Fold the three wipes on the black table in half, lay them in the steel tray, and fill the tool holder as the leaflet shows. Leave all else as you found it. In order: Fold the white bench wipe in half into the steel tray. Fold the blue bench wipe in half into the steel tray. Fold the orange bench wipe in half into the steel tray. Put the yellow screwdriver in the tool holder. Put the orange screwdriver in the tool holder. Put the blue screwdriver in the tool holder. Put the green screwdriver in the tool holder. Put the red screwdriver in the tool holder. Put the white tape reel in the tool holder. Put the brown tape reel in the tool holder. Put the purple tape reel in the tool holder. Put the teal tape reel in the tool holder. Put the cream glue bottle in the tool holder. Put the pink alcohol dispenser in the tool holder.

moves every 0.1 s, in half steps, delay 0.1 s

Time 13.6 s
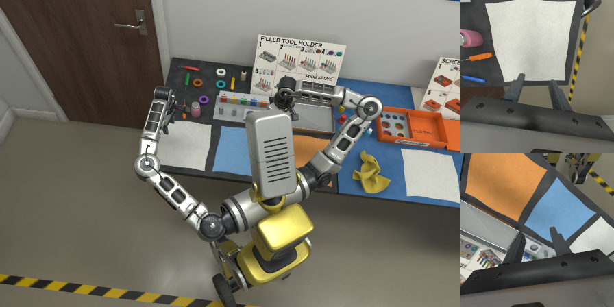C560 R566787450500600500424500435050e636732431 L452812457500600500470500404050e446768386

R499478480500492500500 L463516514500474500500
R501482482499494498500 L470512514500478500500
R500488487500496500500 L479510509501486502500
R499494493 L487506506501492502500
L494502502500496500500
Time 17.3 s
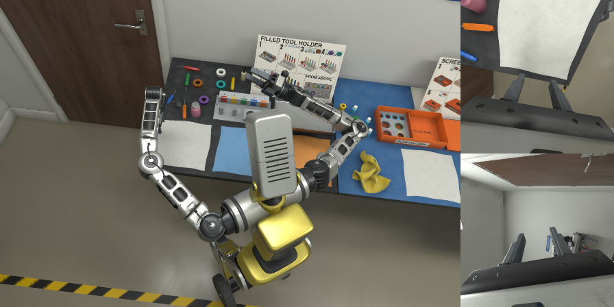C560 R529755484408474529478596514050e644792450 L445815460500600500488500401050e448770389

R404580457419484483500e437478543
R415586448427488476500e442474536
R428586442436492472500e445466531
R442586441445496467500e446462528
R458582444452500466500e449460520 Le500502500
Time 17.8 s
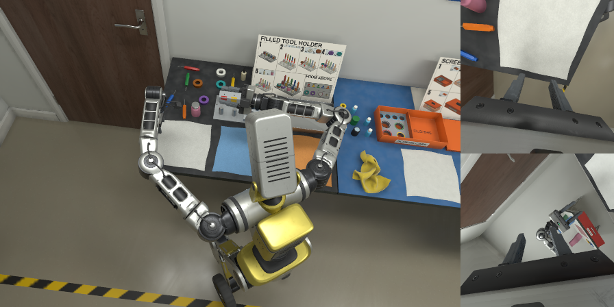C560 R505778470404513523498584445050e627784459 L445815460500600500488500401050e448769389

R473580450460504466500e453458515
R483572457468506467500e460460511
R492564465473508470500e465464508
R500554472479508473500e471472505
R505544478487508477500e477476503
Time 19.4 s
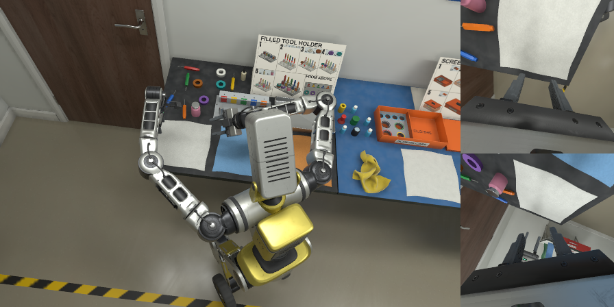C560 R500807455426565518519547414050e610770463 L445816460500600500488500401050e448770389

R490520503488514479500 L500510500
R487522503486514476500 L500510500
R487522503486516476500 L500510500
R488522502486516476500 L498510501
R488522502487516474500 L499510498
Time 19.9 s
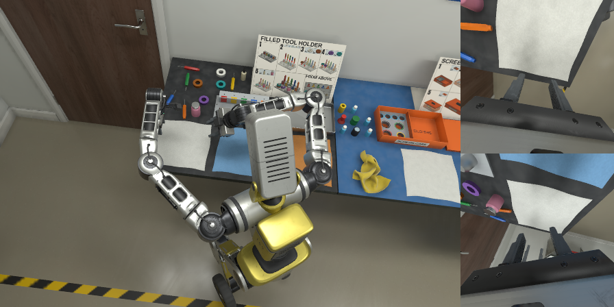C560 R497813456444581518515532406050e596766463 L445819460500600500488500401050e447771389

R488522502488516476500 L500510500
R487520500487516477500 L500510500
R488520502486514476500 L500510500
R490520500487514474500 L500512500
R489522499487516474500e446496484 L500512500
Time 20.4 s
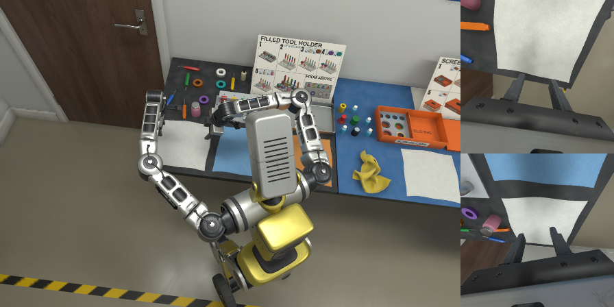C560 R493818456468594513507516402050e581765460 L444822460500600500488500401050e447773388

R489522499487516477500 L500510500
R487518500487516477500 L500510500
R490522500487514477500 L500512500
R492526499488512479500 L500518500
R492530499491512482500 L500526500
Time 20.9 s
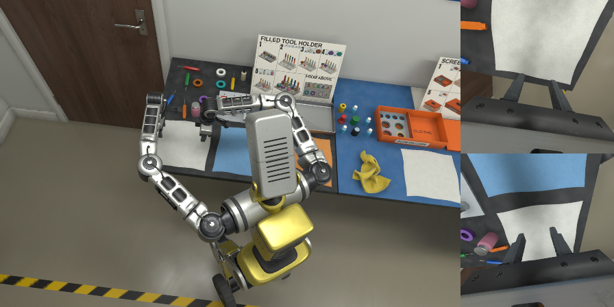C560 R491824456491600504494503400050e566768455 L444825460500600500488500401050e446774388

R493540498494508489500 L500538500
R496550498497504493500 L500548500
R498556501 L500554500
R498556501e496526501 L500556500
R500550500e498520501 L500550500
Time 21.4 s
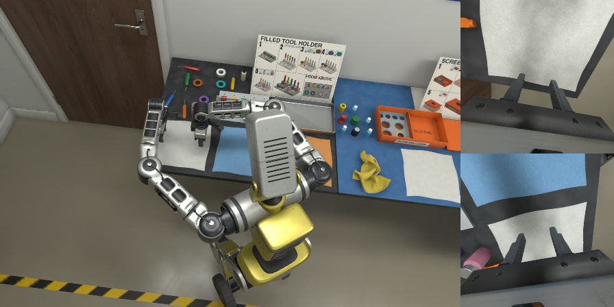C560 R489837456500600499489500401050e561775454 L444837460500600500488500401050e446781388

R500542500e498520501 L501540502
R500528500e498516501 L500528500
R500518500e503506500 L500516500
L500508500
L500502500
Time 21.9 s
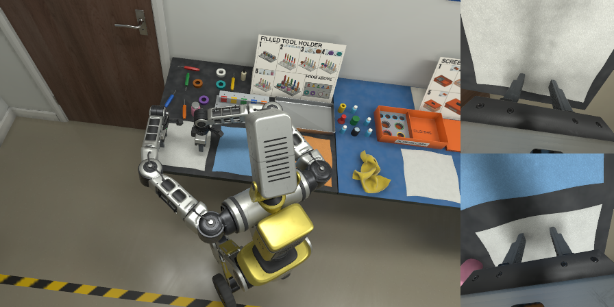C560 R489846456500600500489500401050e560779454 L444846460500600500488500401050e446784389

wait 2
R500500500
R500502500 L500502500
R500506500 L500506500
R500508500 L500508500
R500508500 L500508500
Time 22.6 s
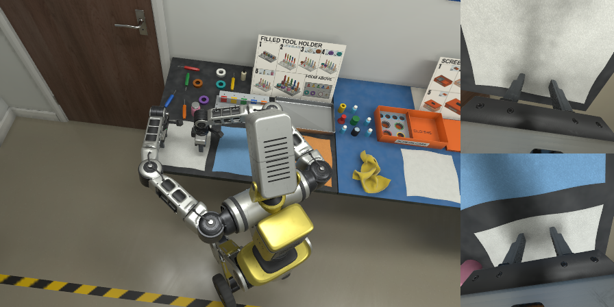C560 R489847456500600500489500401050e560779454 L444847460500600500488500401050e446785389

R500508500 L500506500
R500508500 L500506500
R500506500 L501506502
L501506502
hold
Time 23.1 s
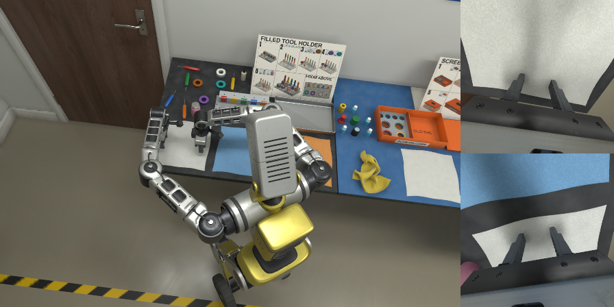C560 R489848456500600500489500401050e560780454 L444848460500600500488500401050e446785389

hold
R500508500
R500508500500502500494 L500506500500500500494
hold
R500506500
hold
R501506502500500500494 L500506500500500500494
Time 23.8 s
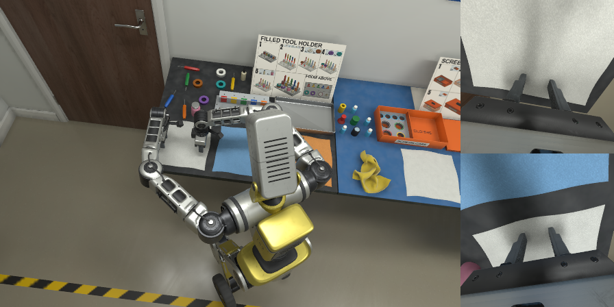C560 R489848456500600500488500401045e560780454 L444848460500600500488500401045e446785389

hold
R501506502499500498494 L500506500499500498494
hold
R500506500500500500495 L500508500500500500495
hold
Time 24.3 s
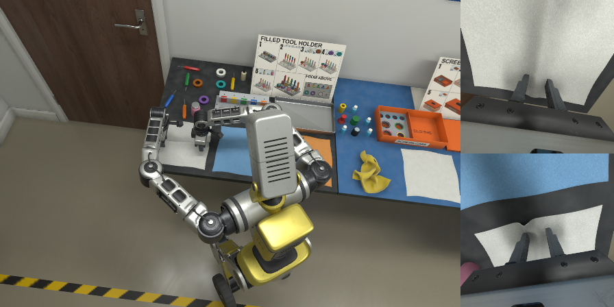C560 R489848456500600500488500401031e560780454 L445848460500600500488500401030e446785389

R500508500500498500493 L500508500500500500493
hold
R500508500499500498495 L500508500499500498495
hold
R500508500500500500493 L500508500500500500493
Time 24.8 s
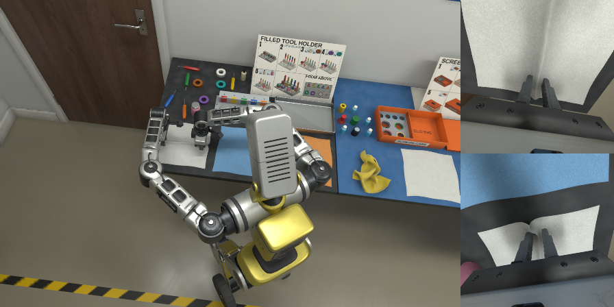C560 R489848456500600500489500401021e560780454 L445848460500600500488500401020e446785389

hold
R502508499500500500495 L500508500500500500495
hold
R501506502499500498497 L498508501499500498497
R501508502
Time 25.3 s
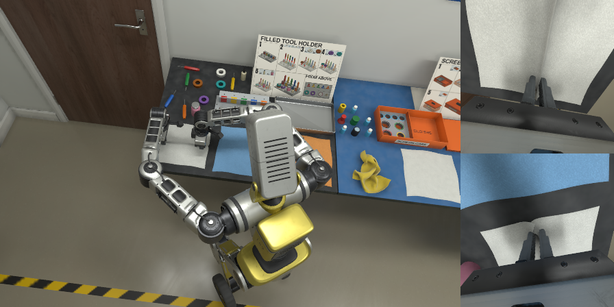C560 R489848456500600500489500401006e560780454 L445848460500600500488500401004e446785389

hold
L500510500500500500495
hold
hold
L499508498
R502510499
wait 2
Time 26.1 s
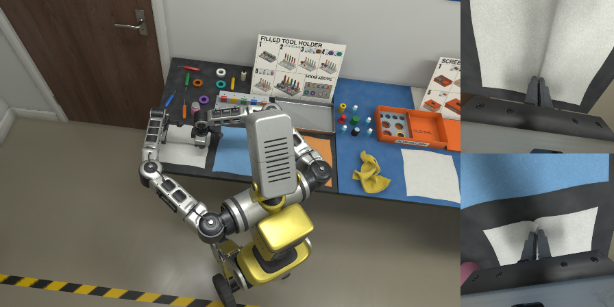C560 R489848456500600500489500401006e560780454 L445848460500600500488500401003e446785389

hold
hold
R502508499
hold
hold
hold
hold
R502510499
hold
hold
R502508499
hold
hold
hold
hold
hold
R502510499
hold
hold
R502508499
L500506500
hold
hold
L499508498
hold
hold
L500506500
hold
hold
hold
L499508498
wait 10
L500506500
hold
L499508498
hold
hold
L500506500
R503504500 L500502500
R503500500 L499498498
R502494499 L499492498
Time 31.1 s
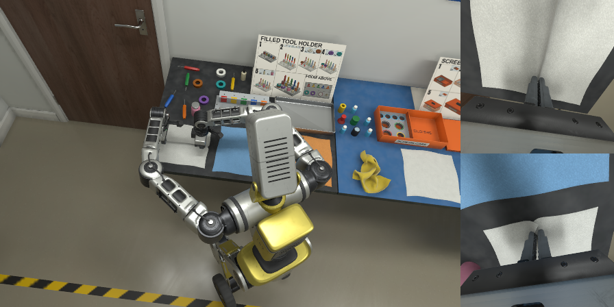C560 R489848456500600500489500401006e560780454 L445848460500600500488500401003e446785389

R502486499500500500495 L500484500
R501480502 L500478500
R501478502 L500478500
R501480502 L498480501
R501484502500502500500 L498484501
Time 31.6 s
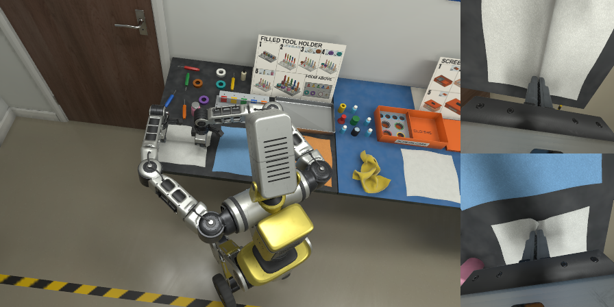C560 R489843456500600500489500401003e561777454 L445843460500600500488500401003e446783388

R500486500 L500486500
R502490499 L499490498
L497494500
hold
R501500502
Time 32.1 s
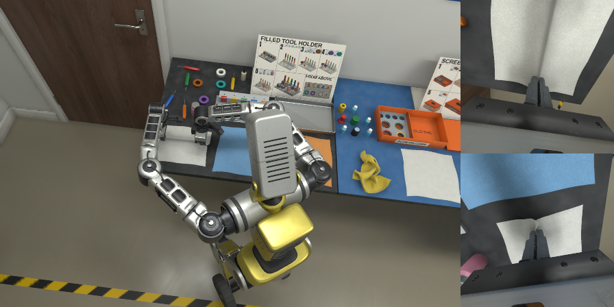C560 R489840456500600500488500401003e561776454 L445840460501600500488500401003e446781388

hold
hold
R502496499 L500496500
R502490499 L500490500
R500480500 L500480500
R500470500 L499470498
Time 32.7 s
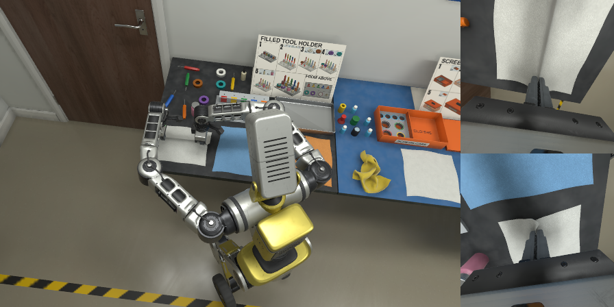C560 R490838456500600500488500401003e561775454 L445838460500600500488500401003e446780388

R500460500 L499460498
R502452499 L500452500
R500448500e501470494 L500450500
R500448500e499470493 L500448500
R500448500e499472493 L500448500
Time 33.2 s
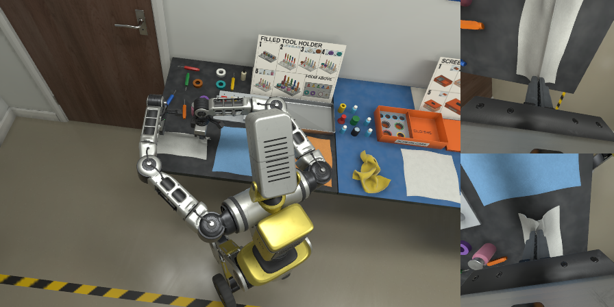C560 R489825456500600500488500401003e562769453 L445825460500600500488500401003e446774388

R500448500 L501448502498498501500
R500448500 L498448501
R500448500 L500450500
R500450500 L500448500
R500452500 L500450500501500502500
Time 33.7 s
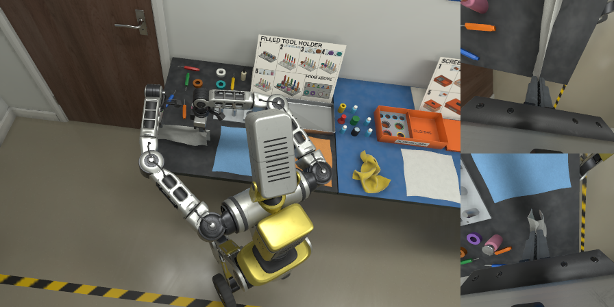C560 R489810456500600500488500401003e561762451 L445810460500600499489499401003e449768390

R500458500 L500458500
R500466500 L500466500
R500476500 L500478500
R500486500 L500488500
L498494501
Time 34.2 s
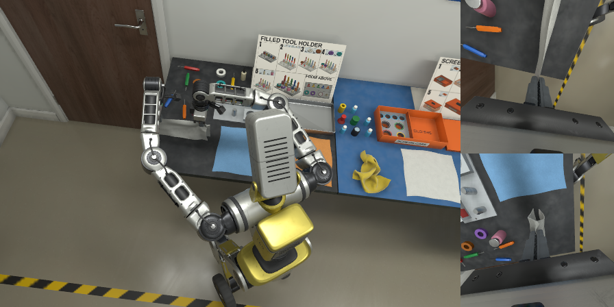C560 R489802456500600500488500401003e560759449 L445802460499600500489500401003e451764390

hold
R500500500 L500500500
hold
hold
hold
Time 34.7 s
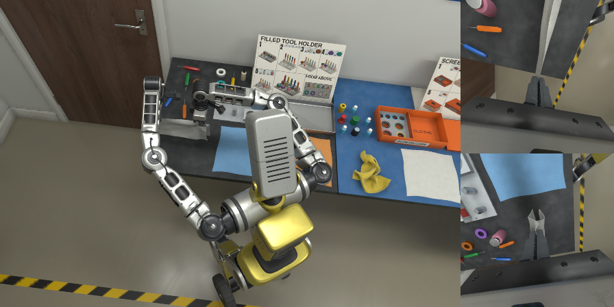C560 R489802456500600500488500401003e560759449 L445802460499600500489500401003e452764390

hold
hold
hold
hold
hold
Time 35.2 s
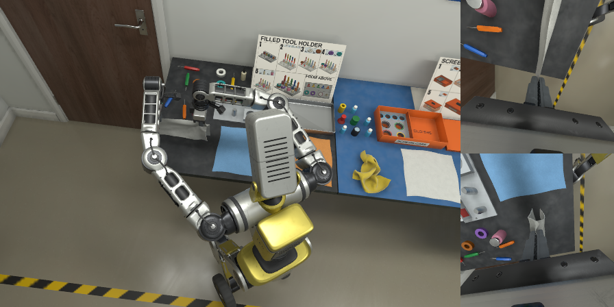C560 R489802456500600500488500401003e560759449 L445802460499600500489500401003e452764390

R506500501500498500500 L503500497
R511500501500496500500 L509500495500496500500
R518498501500492500500e519492508 L518498491500492500500
R527498502502488499500e526490510 L527498486500490500500
R535498502502486499500e534494516 L538498480500486500500
R542496505499482498500e545498521 L544498475500482500500
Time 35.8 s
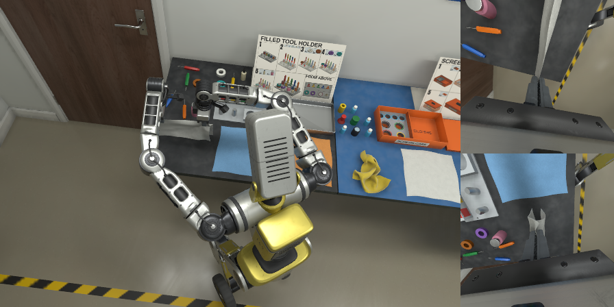C560 R494802456500600501496501400003e567757452 L450802458499600500496500400003e448763387

R547496504499480498500e548498521 L548498474499480498500
R548498502500480500500e549498520 L550496473499480498500
R548498502500480500500 L550496473499480498500
R545496502499480498500 L547498475502482499500
R538496503499484498500 L539498479502484499500
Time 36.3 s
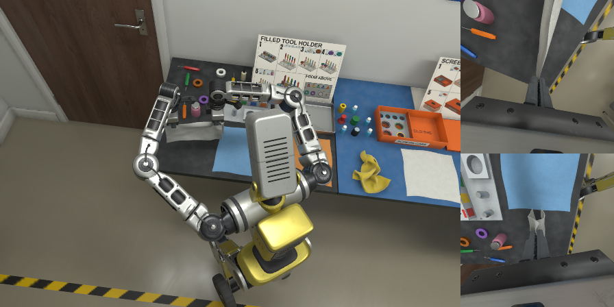C560 R507801457500600500514500401003e579757457 L463801451499600500514500401003e445762382

R530498502500488500500 L530498483499488498500
R520500502500492500500 L520500489499492498500
R513500503499494498500 L512500493500494500500
hold
hold
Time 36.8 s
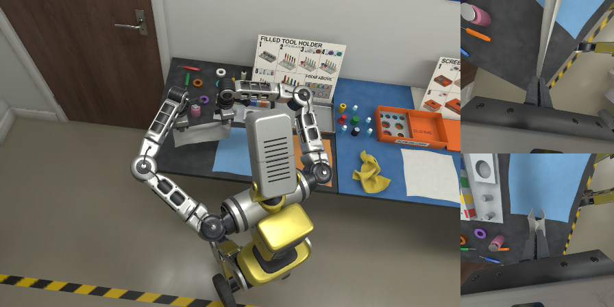C560 R513800458500600500523500403003e584758459 L470801447500600500523500403003e444762381

hold
B500500498
L500500500 B501500490
B502500478
R504500502 L501500502 B503500466
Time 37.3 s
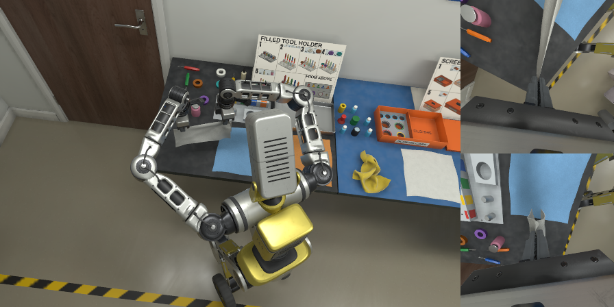C560 R515800459501600500521500402003e587758458 L471801449500600500521500402003e445762385

L501500502 B504500456
L501500502 B505500446
B505500438
B505499432
R503500500 B506499428
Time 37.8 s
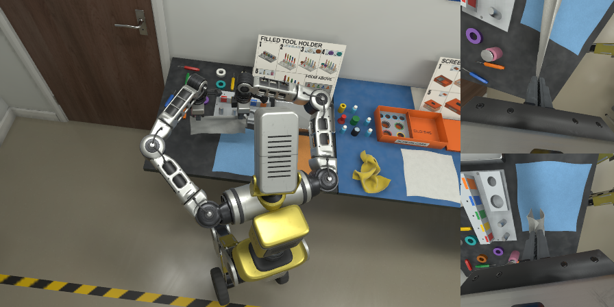C560 R536800467500600500502500400003e608758451 L491801466500600500501500400003e454762411

R503500500502502499500 B507500425
L500500500500502500500 B507500425
L500500500 B506499426
R502500499500500500500 B505499430
B505500435
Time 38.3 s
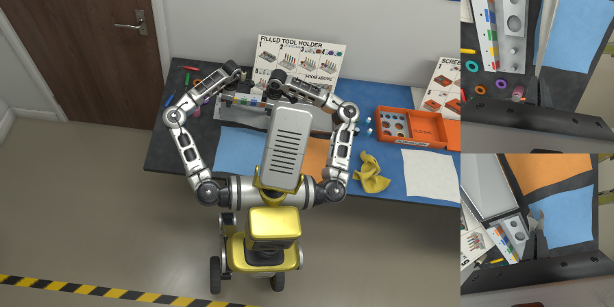C560 R568800471501600500473500404003e633757436 L525801483500600500472500404003e473762441

B505500443
R498500501 B504500452
L497500500 B503500462
B503500472
B502500484
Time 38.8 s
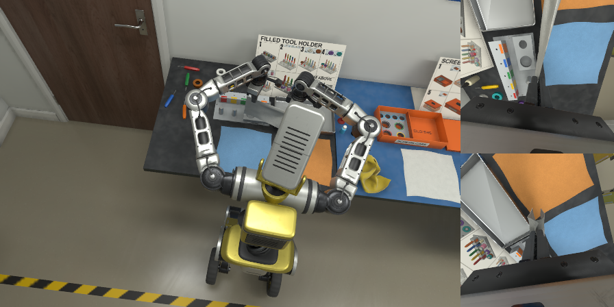C560 R589800469500600500455500411003e645758423 L549801489500600500455500411003e488762456

R498500501 L498500501500498500500
hold
L497500500
hold
hold
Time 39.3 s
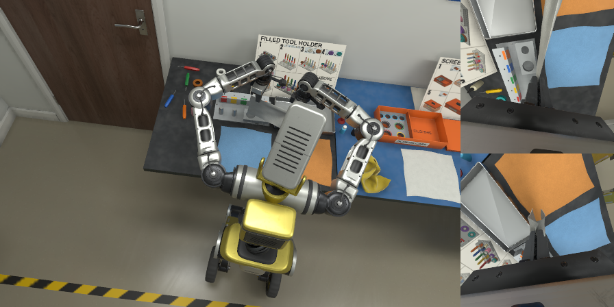C560 R591800469500600500453500411003e645758423 L551801489500600500454500411003e489762456

hold
R500500500
hold
hold
hold
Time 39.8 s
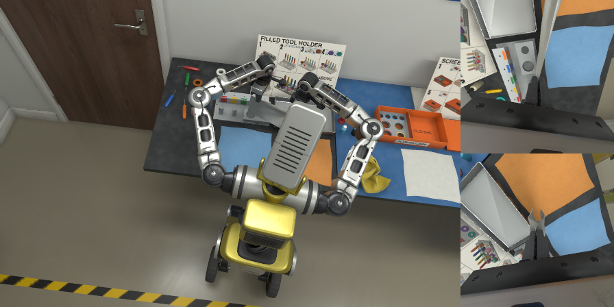C560 R591800469500600500453500412003e645758423 L551801489500600500454500411003e489762456

hold
R505500503502498499500 L504500502502498499500
R513502510503498497500 L511502507504498499500
R523504520506496498500 L521504514507496499500
R534506529509494498500 L531506519509492498500
R546508538512490496500 L540508524512490496500
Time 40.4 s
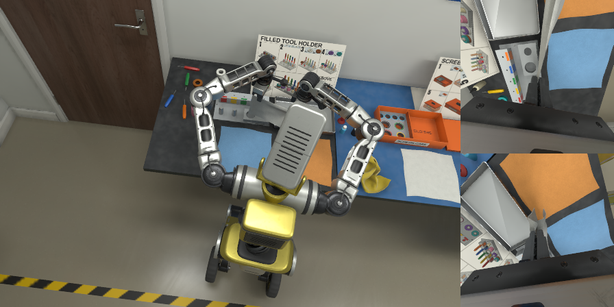C560 R595801472502600503456504410003e647758422 L555801491501600504457504410003e492762457

R551510544515488496500 L547508526515490496500
R556510547516488495500 L549508530516490495500
R559508550516488495500 L552508533516488495500
R559508550517488496500e521506488 L552510533516488495500
R557510549517488496500 L553510531516488495500
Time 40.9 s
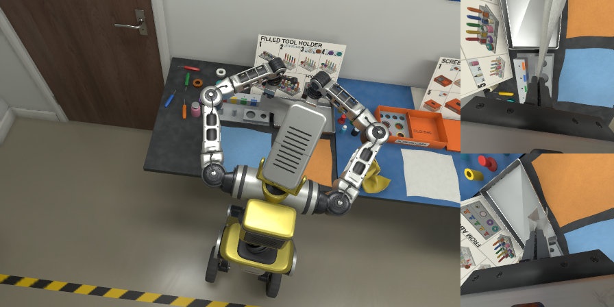C560 R610803485505598517467518407003e653761420 L568804499504598517467518407003e503762458

R557508549516488495500 L552508530518488493500
R556508550516488495500 L551508531519488495500
R557508552518488493500 L551508531517488496500
R559508550518488493500 L552508530516488495500
R556508547516488495500 L551508531516488495500
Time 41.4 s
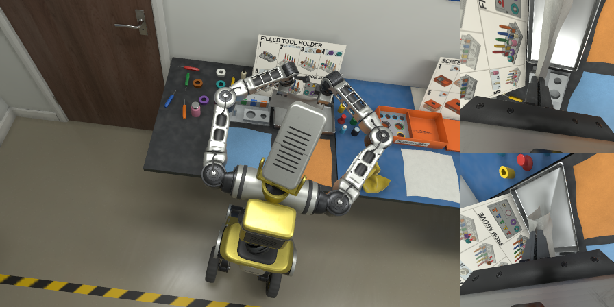C560 R626806499506594533479534408003e657766418 L582806508505594533479534408003e517763457

R552508545516488497500 L548506531516488495500
R545506541515490496500e509510495 L541506526515490496500
R539506533512492496500e506504495 L533506519512492496500
R526502523507494497500 L521504514507494497500
R514502512504498499500 L512500508504498499500
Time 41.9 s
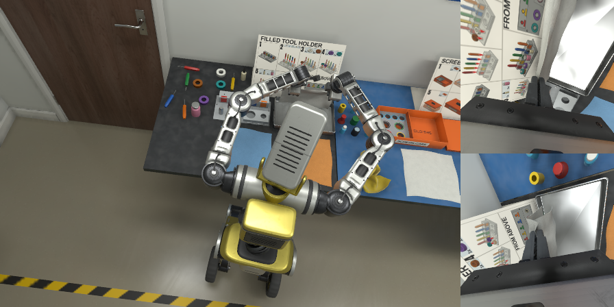C560 R638808509506589545489546412003e659768417 L594808515506589545489546412003e528766455

R505500506 L504500505
L501500502
R500500500 L500500500
hold
hold
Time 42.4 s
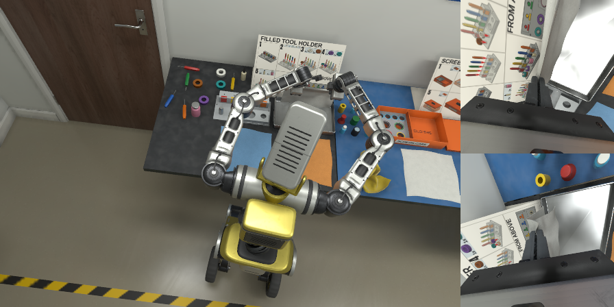C560 R639808511506588546489547412003e659769417 L595808516506588546489547412003e530766454

hold
hold
hold
hold
hold
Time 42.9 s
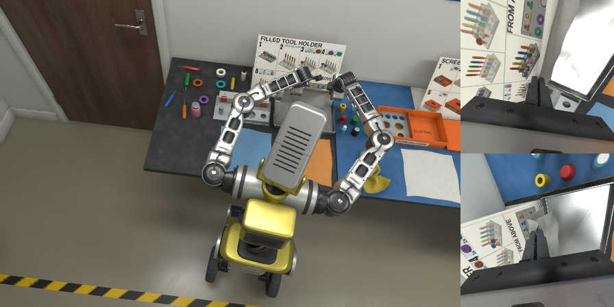C560 R639808511506588546489547412003e659769417 L595808516506588546489547412003e529766454

hold
hold
R500504500 L500504500
R500510497 L499508498
R500518497 L497518497502498499500
R500524497500498500500 L499524496
